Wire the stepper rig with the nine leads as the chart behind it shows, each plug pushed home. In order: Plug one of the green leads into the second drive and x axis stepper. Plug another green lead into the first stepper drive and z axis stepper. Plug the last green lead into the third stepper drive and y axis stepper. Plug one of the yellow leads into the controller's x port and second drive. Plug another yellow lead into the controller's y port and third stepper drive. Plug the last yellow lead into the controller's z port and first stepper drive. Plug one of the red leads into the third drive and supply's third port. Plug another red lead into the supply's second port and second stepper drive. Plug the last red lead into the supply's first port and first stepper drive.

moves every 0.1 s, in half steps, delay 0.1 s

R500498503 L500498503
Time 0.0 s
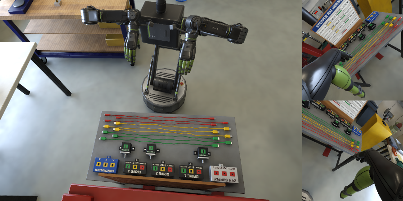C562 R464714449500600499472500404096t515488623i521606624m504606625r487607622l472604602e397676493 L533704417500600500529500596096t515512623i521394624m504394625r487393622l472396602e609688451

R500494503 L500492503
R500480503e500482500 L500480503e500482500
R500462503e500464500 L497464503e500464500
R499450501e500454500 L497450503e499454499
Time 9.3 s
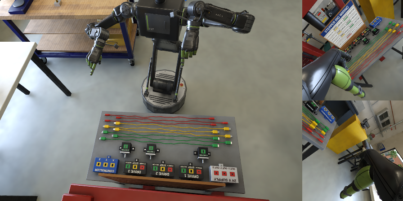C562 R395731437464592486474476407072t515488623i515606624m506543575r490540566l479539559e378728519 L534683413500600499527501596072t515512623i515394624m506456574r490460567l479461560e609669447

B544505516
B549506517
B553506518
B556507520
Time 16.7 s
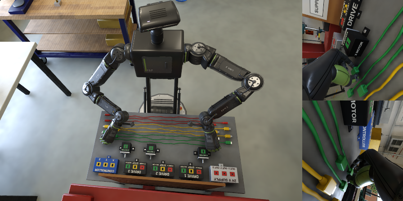C562 R406780335425565508493505400009t515531624i515566625m506543574r490540566l479539560e388744407 L577780319551586495518495598007t515468625i515436626m506456574r490460566l478461559e617702381

Rt500504500i500496500 Lt501486495i503516495m500500499r500500499l500500499
Rt501506498i501494499l500500499 Lt503473489i505528488m500500497r500500497l501500497
Rt502519492i503481493m500500497r500500497l500500498 Lt504464482i507536481
Rt504531485i506469486l501500497 Lm500500497r500500497l501499497
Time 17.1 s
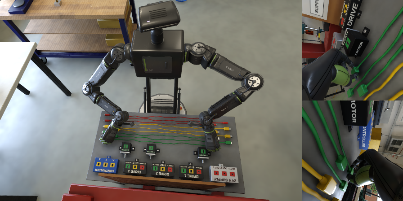C562 R406780335425565508493505400005t515534625i515564625m506543574r490540566l479539560e388744407 L578780319551586495518495598004t515466624i516438626m506456573r490460565l479461558e617702381

R500494500499500499500t504534483i506467483m500500497r500500497 L501496504m500500497r500500497
R503472500499500496500t503526488i505473488m500500497r500500497l501501497 L500474503500500503500m500500497r500500497l500500498
R510446499499500493500t502518493i503481493m500500497r500500497 L500446500501498507500t505468485i507533483m500500497r500500497l500500498
R529424496498500483500t502513496i501485495m500500497r500500497l500500498 L496424498503498519500t504476490i505526489m500500497r500500497l500500498
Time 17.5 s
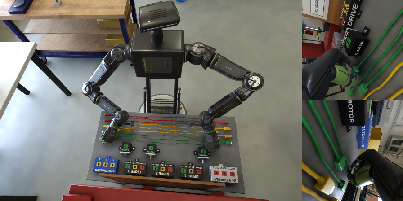C562 R407778335426566508494505400002t515536623i516563625m506543571r490540562l479540556e387744407 L578778319551586495518495598003t515465624i515438625m506456569r490460561l479460555e617701382

R546412492498500470500m500500497r500500497l500500498 L495416497504498531500t502484494i503518493m500500497l500499498
R553412491498500462500t502514495m500500497l500500498e514486461 L493414495503498537500t502484495i503518494m500500497r500499497l500499498
R555414489497502460500t503519493i503482494m500500497r500501497l500501498e517486456 L492416494505498539500m500500497
R558420484498502462500t503518493i503484494m500500497l500501498 L489426494505498539500l500499499
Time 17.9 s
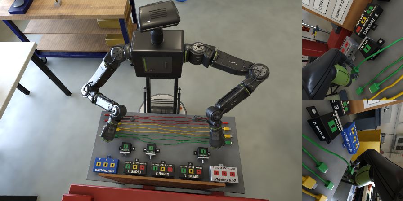C562 R416762333440580507495504400004t515534624i515563625m506543567r490540559l479540553e389741401 L576762319533595498517496598004t515466624i515438625m506456565r491460558l479459552e623695390

R561428478498500462500t502515495i502486495 L488438495505498539500i503517494m500499498r499498499l500499499
R567442470497500463500m500501498r499501499l500501499 L488452495506498537500
R575456461497502463500 L488460495506498537500
R578472452498502462500 L486468496505498539500
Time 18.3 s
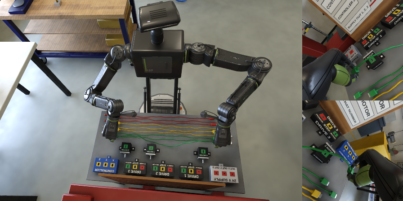C562 R430747328466594505496504400004t515535624i515563625m506544563r490541557l478541551e396740390 L572748317504600502517497598005t515466624i515438626m507455562r490458556l478458551e626693397

R581482447498500462500m500501500r500502499 L486474496505498539500
R584488447495500461500t502516494i503483494 L485482498505498539500e503498513
R583490446494500463500 L485484498503498537500
R583490446495500461500t503520492i504480492 L483486499503498537500
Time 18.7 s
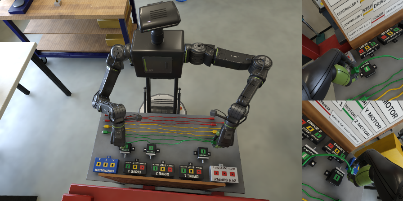C562 R450743316494600504496504400004t515535624i515563625m506545563r490543556l478542551e410741380 L569743316476597506517498599005t515466624i516438626m507455562r490458556l478458551e628693401

R583488446497502463500t503524490i504477490 L483492499505498536500
R583488446497502463500t503527488i504473488 L485496498506498537500
R580492445495500461500t504530486i505471486e531488481 L483500496505498539500
R576500447495500461500t505533483i506468484e508482485 L485504495503498537500
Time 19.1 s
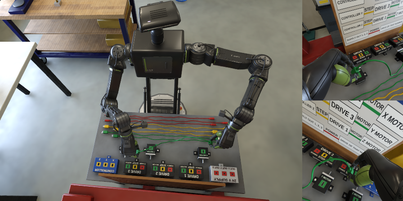C562 R467741305518598502497503400004t515535624i516563624m506545563r490543556l478542551e424742374 L565741315453588509516499599005t515466624i516438626m507455562r490458556l478458551e628695402

R565510450495502461500e503488492 L485510495503498537500
R545532457495502461500e501512507 L485522492505500539500
R525556465495502461500t506532484e501534523 L489538488506498537500
R506576473495502464500 L494558484505498533500
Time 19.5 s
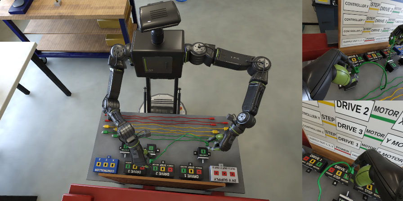C562 R486743292548588500497502400003t514536623i515563624m506545563r490543556l478542551e425740373 L561743313428568511515500599005t515466624i516438626m507455562r490458556l478458551e628698401

R495582483496502471500e495542537 L498570486503498527500e483558475
R492574494497502484500e486524526 L499566493500498518500t503479492i503521492r500499500e485558484
R493552501498502494500e488512516 L499548501t504475490i504524490e489540491
R496526504 L497524503t504472488i505528488e495518497
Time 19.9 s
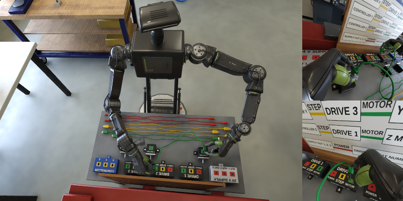C562 R487757288564576499497501400003t515536623i515563624m506545563r490543556l478542551e424747379 L560755310416553512514500599005t515466624i515438626m507455562r490458556l478458551e625709397

Rt505526489i505474489m500500499l500500499 Lt504474489i505526489e497508497
R497500503t504518493i503481493r500500499 L497498503t503482493i503519493r500499499
Rt503514495i502486495 Lt502484495i502517494
R499498501 Lt502483494
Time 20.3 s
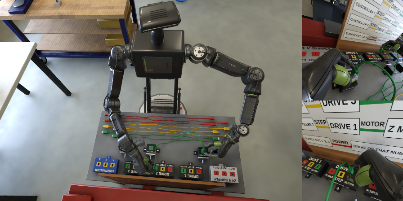C562 R487763288565576498496500400004t515535624i515563625m506545562r490543555l478542550e423749380 L560760310415551512514501599004t516466624i515438626m507455562r490457556l478458551e624711396

hold
hold
L498496504
hold
hold
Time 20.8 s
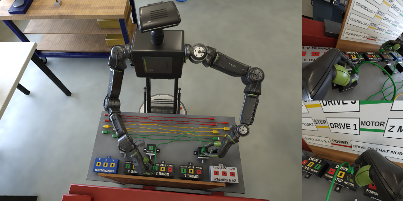C562 R487763288565576498496500400004t515535624i515563624m506545562r490543555l478542550e424749380 L560760310415551512514501599005t516466624i515438626m507455562r490456555l478458551e624711397

hold
R498506504 L500506503499498501500
R500516506497500500500 L504516504496496501500
R501520507497502500500 L505518506496494501500
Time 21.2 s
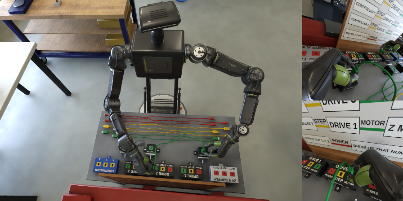C562 R487764288565576497496500400004t515535624i515563624m506545562r490543555l478542550e424749380 L560762310415551510513501599005t516466624i515438626m507455562r490456555l478458551e625712397

R500516506497502500500 L504514504496496501500e498518507
R500512506 L503512503e497520505
R497508503 L500510503e496516501
R499504501
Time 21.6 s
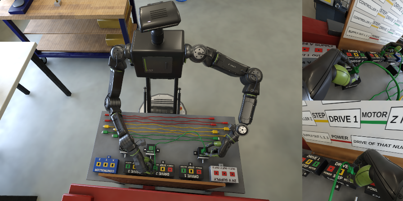C562 R488768289565576496496498400004t516535624i515563624m506545562r490543555l478542550e424751382 L561765310414551507511504599005t516466624i515438626m507455562r490456555l478458551e624715398

hold
hold
Rt501516495i503484495m500500501r500500501l501500501
R497500503t502522492i504478492 L497500503
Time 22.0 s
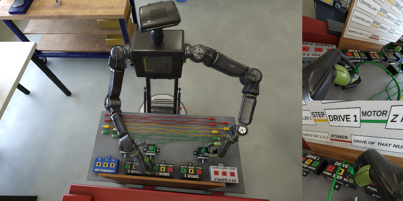C562 R488768288565576496496498400004t516535624i515563624m506545562r490543555l478542550e424751383 L561765310414551507511504599005t516466624i515438626m507455562r490456555l478458551e624716399

R497506503499500499500t502525490i504475490 L497504503499498501500
R499512501497498500500t503528487i505472487 L498510504
R499518501t503531485i506469485 L498516504t502479493i504521492
R498524504t503533484i506468484 L497520505t502476491i505525490e494520500
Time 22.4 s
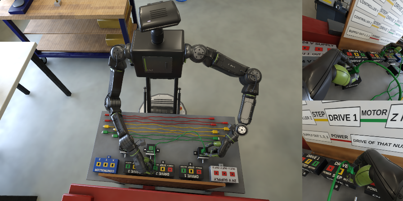C562 R487768288566575495496496400004t517535624i515563624m506545563r490543556l478542551e424751383 L561766310414550506510505599005t517466624i515438626m507455562r490456555l478458551e624717399

R499530501t502532484 L496526504t501473488i505528487e494524505
R499532501i506467484 L497528503t500470486i506531485e493522501
R497530503 L498522504t500467484i507535482e496516501
R497530505t501533483i505468484 L500516506t500466483i507536481e498510504
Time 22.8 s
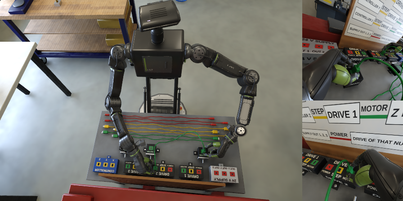C562 R487770288566575494496496400003t518535624i516562624m506545563r490543556l478542551e424752383 L561770310414550506510505599003t519465624i516438625m507455562r490456555l478458551e623720399

L498512507e500508506
R500528506 L497512508e500508506
R504528504 L495512507e498508504
R504526502 L494510505e497508503
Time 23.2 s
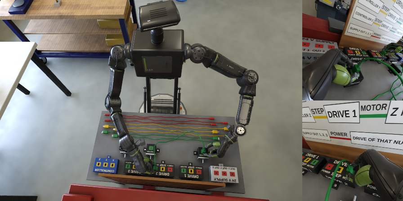C562 R487771289566574494496495400003t519536623i517563624m506545563r490543556l478542551e424752384 L561770311413550505509506599003t519465624i516438626m507455562r490456555l478458551e623722400

R501516501 L496502504e500504503
R500508503504500502500 L497494503e503498503
R500506503 L498494504501502499500e503496503
L498494504
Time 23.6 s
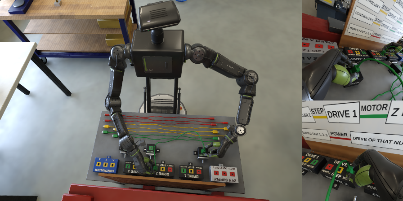C562 R487771288566575495496496400003t518535623i516563624m506545563r490543556l478542551e424752384 L561770311414550506510505599003t517465624i515438625m507455562r490456555l478458551e623723400

R500508503
hold
Rt501526489i504475490 Lt500474489i505529487
R500504503t500509497i501491497 Lt500491497i502510497
